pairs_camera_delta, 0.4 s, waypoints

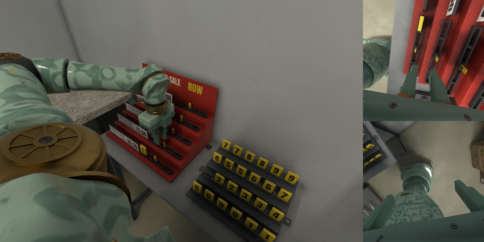R 286 147 16, 0 79 62, 56 51 -65, 110. L -73 59 603, 2 78 62, 62 -50 61, 22. Base. Head 56 38. Camera 552, 0 -78 -62

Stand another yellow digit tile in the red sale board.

R: position x=+0 y=+0 z=+0 | L: position x=+155 y=+19 z=-58 rotation rx=+0.0 ry=-0.1 rz=+0.9 | base forward=+0 left=+0 turn_left=+0.0 | head pan=-0.1 tilt=+0.0
